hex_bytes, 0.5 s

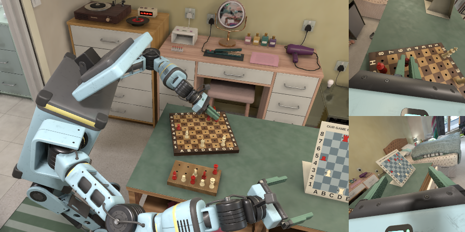R 357 680 527, 93 8 35, 34 15 -93, 110. L 223 855 1135, 78 57 -28, -34 0 -94, 11. Base. Camera 1848, 1 60 80, 100 -2 0

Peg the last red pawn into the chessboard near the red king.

8008008008008008000007C780D81D800800800FEF800800800
